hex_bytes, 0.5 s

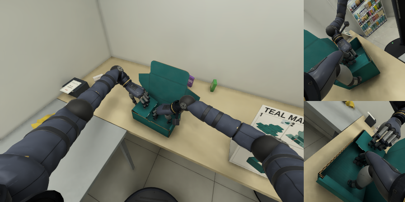R 57 627 399, 0 100 1, -92 -1 40, 59, tips 11 9 123, 20 83 125, 4 82 125, -13 83 121, -27 85 109. L -67 568 466, 22 97 -13, -82 25 51, 51, tips 15 -14 125, 21 -81 126, 4 -80 125, -12 -79 122, -27 -81 110. Base. Head 6 49. Camera 644, 0 75 66, 100 0 0

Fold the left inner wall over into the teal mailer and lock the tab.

8008008008008008006B28008008008008008008008008008008008008008008008068449B657A80480595780279D7FB8008347FA8018257FD80182E801802837802800800800800800
